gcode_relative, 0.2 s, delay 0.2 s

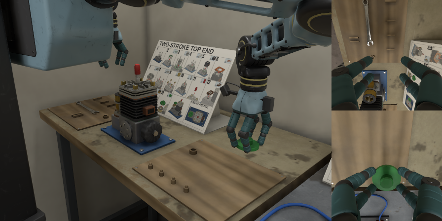R 366 -319 92, 1 -1 -100, 98 -21 1, 39, tips 19 -27 131, 19 28 131, -19 27 131, -19 -28 131. L 493 295 194, 0 0 -100, 98 -22 0, 51, tips 19 34 131, 19 -34 131, -19 -33 131, -19 34 131. Base. Camera -278 -561 412, 74 57 -34, 61 -79 0

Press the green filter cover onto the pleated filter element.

T1 G91 G1 X2.4 Y40.8 Z32.8 A0.0 B0.0 C0.0 S22.8
T1 M100 (thumb) 0.0 1.1 -1.0
T1 M100 (index) 0.0 -2.0 -1.0
T1 M100 (middle) 0.0 -2.2 -0.1
T1 M100 (ring) 0.0 2.0 -1.0
T2 G91 G1 X0.0 Y0.0 Z0.0 A0.0 B0.0 C0.0 S50.8
